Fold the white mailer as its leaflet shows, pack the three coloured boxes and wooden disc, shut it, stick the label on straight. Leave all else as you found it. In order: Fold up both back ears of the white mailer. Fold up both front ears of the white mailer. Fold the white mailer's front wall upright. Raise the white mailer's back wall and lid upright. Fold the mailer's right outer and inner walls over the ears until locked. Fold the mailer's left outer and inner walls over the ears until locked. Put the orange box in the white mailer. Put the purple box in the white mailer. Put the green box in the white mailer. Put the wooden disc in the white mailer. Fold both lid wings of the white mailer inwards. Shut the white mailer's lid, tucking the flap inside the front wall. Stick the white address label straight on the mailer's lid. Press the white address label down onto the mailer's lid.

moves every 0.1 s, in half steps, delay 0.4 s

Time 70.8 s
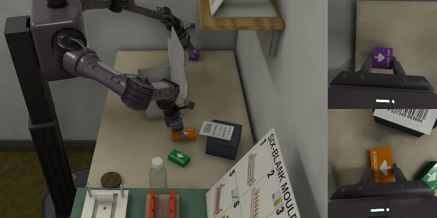C539 R519788558535594503510500401054e477683493 L541787721555583492485500401049e439694698

R450438563499496502500
R462460582e549488577 L496498499
R472482596500498500500e551494601
R477494604500496500500e551490612
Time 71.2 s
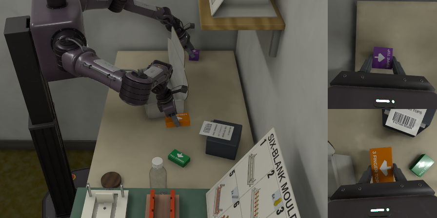C539 R510769565535594504512500401054e478676493 L541787721555583492485500401049e439695698

R482498604e538484618
R482500602500496500500e529480621
R481500601e515480618
R481498601e504488612
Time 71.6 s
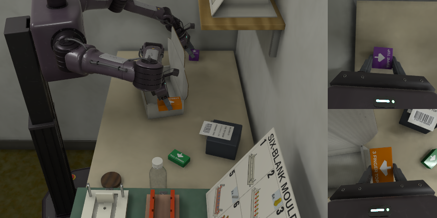C539 R503764585534594505515500401054e488674513 L541787721555583492485500401049e439695698

R481500600500496500500
R483504600
R485512596503496499500
R486532576
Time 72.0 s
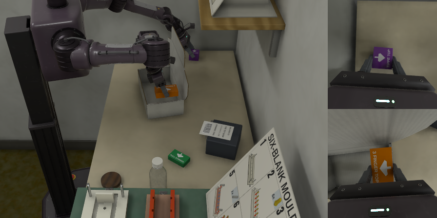C539 R500765611534594505517500401054e492669539 L541787722555583492485500401049e439694698

R489554547
R494566521
R499572504
R499566497500498500500
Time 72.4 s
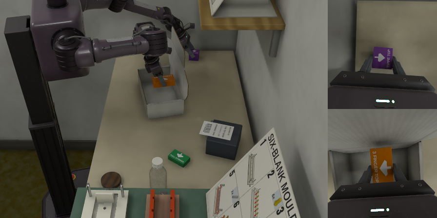C539 R497768629534594506519500402054e489674558 L541787722555583492485500401049e439694698

R499554496
R497538497
R497528497500500500510
R499514496
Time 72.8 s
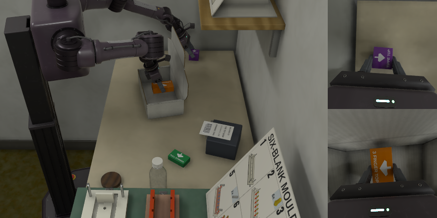C539 R496785632534594506520500402054e486683563 L541787721555583492485500401049e439694698

hold
R499498497
hold
hold
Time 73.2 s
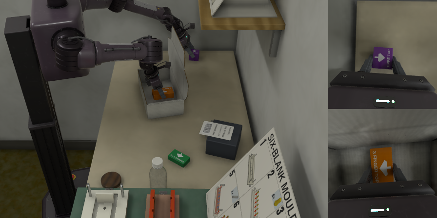C539 R496791632534594506520499402056e485687564 L541787721555583492485500401049e439694698

hold
hold
hold
R497496497
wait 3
R499458497 L481464489500498500500
R499416496502500501503 L465432479500496500500
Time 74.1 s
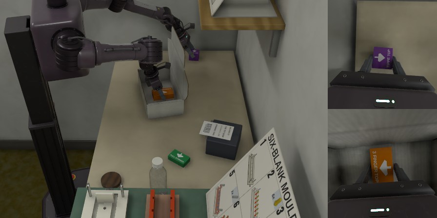C539 R496790632534594506520500402064e485687564 L541787721555583492485500401049e439694698

R495402483502504501500 L446426468501494498500
R493410468501506504500 L429444449500494500500
R494430440501510509500e518446449 L418456445500492500500
R496460411503516514500e519454424 L415462446500492500500
R495480396505520517500 L408470454499492502500
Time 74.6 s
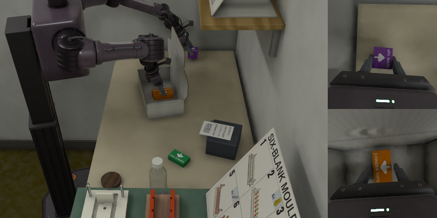C539 R496776631533594507519501402064e488680560 L534777718556583494488500401049e427686710

R492490393504522518500 L403472463498492499500
R490494392504522518500 L398474470498492499500
R489494394504520518500 L396476475500492500500
R489494394504520518500 L396476475500492500500
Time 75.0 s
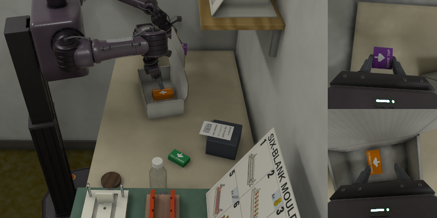C539 R495766614525597506507504400067e492671543 L515769707556583498495501400049e407681718

R492494393502520518500 L400478471499492502500
R492494393502522518500e461496395 L427480448499490502500e463490497
R494496394504522518500e452494398 L465486419500490500500e503496499
R504502395504520518500 L504490406500490500500e552512504
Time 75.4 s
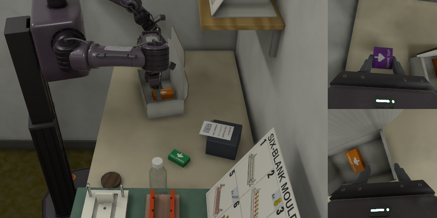C539 R493764591513599506491508401067e490671517 L493763702556583501501501400049e386677721

R516508397504522518500 L529498400499490502500e594522504
R529518402504522518500 L544500401500492500500e614526496
R539524410504522518500 L545498404500492500500e622526486
R544526414504520518500 L543502405500492500500e629522472
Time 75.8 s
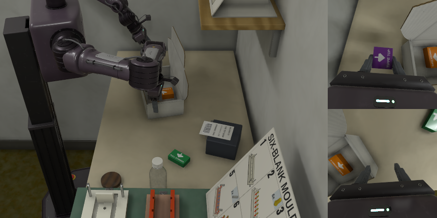C539 R492764568500600508474508404067e479671494 L484760687556583505509500400049e384677721

R545528416502520518500 L541506404500492500500
R547530417503520516500 L533522420500492500500
R549530418505522517500 L524546440500494500500
R547528417505522517500 L512564466
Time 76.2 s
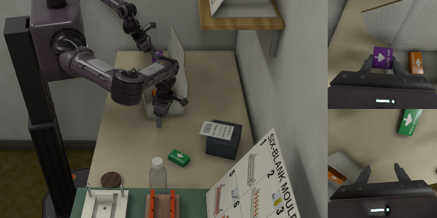C539 R501769547487598513457506410067e469672483 L494761665555583509515500401049e410682718

R545526421503520516500 L501574490
R532518446500514511500 L497570501
L496558505
R498498499 L495544502
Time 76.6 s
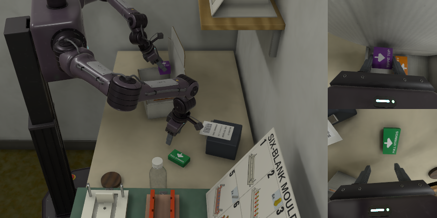C539 R510775531478596518444503417067e469675483 L500768652554583511520501402049e427689709

L495532502499500497509
L496518501
hold
L499498502500500500500
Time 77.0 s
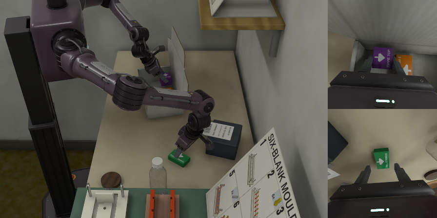C539 R516778522473594521438500422067e472677485 L500783652554583512520501402049e427694708

hold
hold
hold
hold
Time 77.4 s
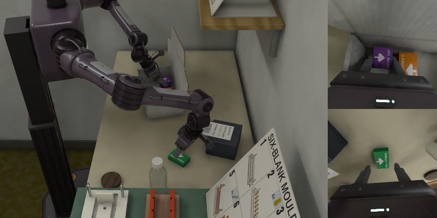C539 R516778521474594521438500422067e472677485 L500786652555583511520500402058e427695707

hold
hold
R497498503 L497498503
hold
R497498503
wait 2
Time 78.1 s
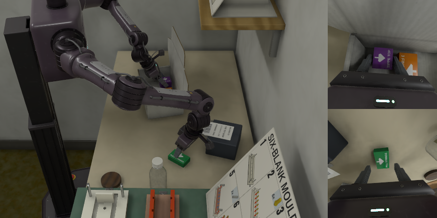C539 R516778522474594521438500422067e472677485 L500786652555583511520500402058e427695708

R494520504500500500497 L497480501
R489544507 L497462501
R489552507500498500500 L497456501e503482503
R489548507 L497456501
R492536506 L499456502
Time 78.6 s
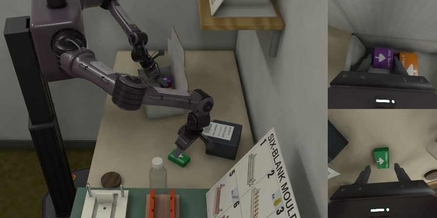C539 R516779522474594521438500422067e472677486 L500785652555583511520500402058e426694708

R494520504500500500497 L497456501
R497508503 L497456501
R496500501501500498497 L497460501
L497474501
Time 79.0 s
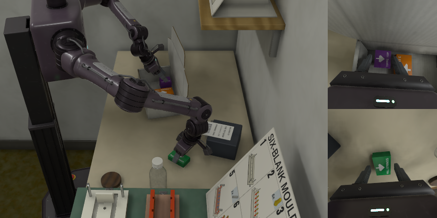C539 R514791523473594521438499421064e474682489 L500775652555583511520500402058e426691709

R498496499500500500497
hold
R499498502500500500497
hold
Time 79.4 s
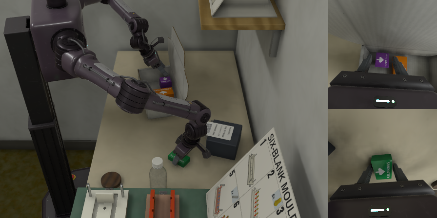C539 R514792524473594521438500421058e474683488 L500767652555583511520500402058e426688710

R496498501500500500497
R496498501
R497498501498500499497
R497498501
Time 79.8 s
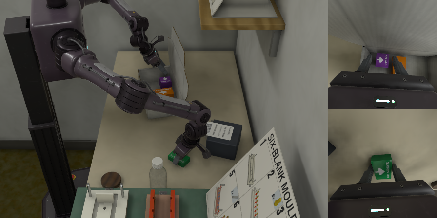C539 R514792524473594521438500421052e474683489 L500767652555583511520500402058e426688710

R497498501500500500497 L497498503496494501497
L495496509489482502500
R497482509500502500497 L491494514482472504500
R492446527500504500500e494474492 L489494517479470505500
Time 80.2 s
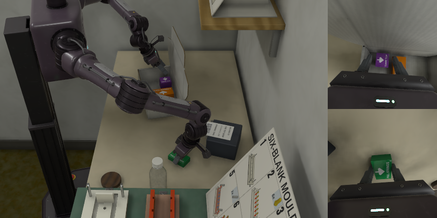C539 R514792524473594521438499421048e474683489 L500767652555583511520500402058e426688710

R486428550501508498500 L489492517482470504497
R476440579498512499500 L490492516482470504500
R472458596500516500500 L490494516479470505497
R473466605500518500500 L492494516479470505500
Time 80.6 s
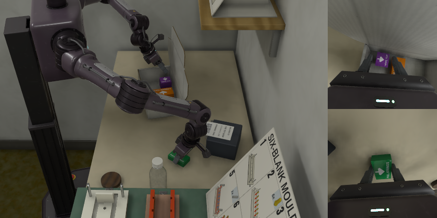C539 R514789525473594521437500422047e473680487 L499766654551585511534491407055e424689711

R471468604500518500500 L492494516482470504497
R472468602500516500500e521500525 L491492514482472504500
R470468600502516501500e525496530 L491492514480472503497e489490507
R470466602502516501500 L491492514480470503500e490490505
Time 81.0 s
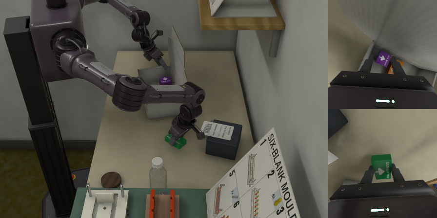C539 R509777542476594523430500429047e473678486 L497765658546588509555479419049e422689712

R472468602500518500500 L491492514482470504497
R472472602500518500500 L491494514481470506500
R472478602500518500500 L493492514480470503497
R471484604502516501500 L491492514480470503500
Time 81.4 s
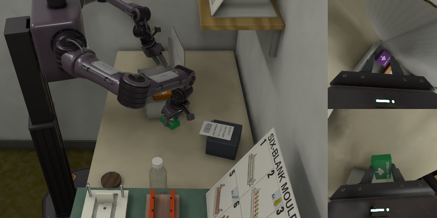C539 R503770565479594526422500438047e477677492 L496763661542591505572470437043e419687714

R469490604502516501500 L492492512482472504497
R469496604500518500500e531512579 L492492512482472504500
R471498604500518500500e528510587 L492492512479470505497
R472500602500516500500e522512587 L492492512479470505500
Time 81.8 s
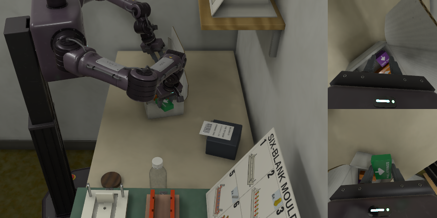C539 R497765588483594529414500449047e484680503 L494762664538593500585465461037e415687715

R472500602500516500500e516514591 L492492512482470504500
R471500604501518498500e510512595 L494490511482470504500
R472500602503518499500 L494490511482472504500
R472502601502516501500 L492492510480472503500
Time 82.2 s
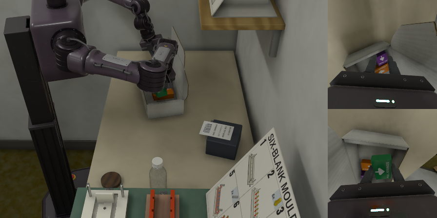C539 R491765611486594531408499461047e490682521 L493761667535593494593465487031e411686717

R474516591500514500500 L493494508484476503500
R479540571501512498500 L495496502493488502500
R486560544501508498500 L499496497
R495572515
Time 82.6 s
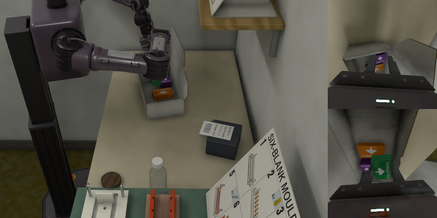C539 R485765638491594532403499474047e491685542 L492759670534593487593468516031e406685718

R498572499
R499564496
R499552496e490520509 L499498497500500500500
R499536497
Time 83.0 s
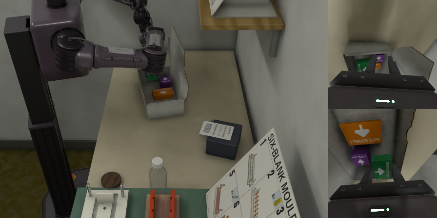C539 R481777649493594532402500480047e487693554 L491759671534593486593469522031e405685718

R497522497502500501510
hold
R499502496
hold
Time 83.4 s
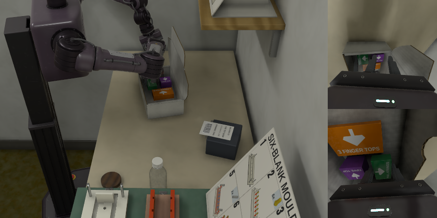C539 R482789649493594533402500480047e485698556 L491758671534593486593469522031e405685718

hold
hold
hold
hold
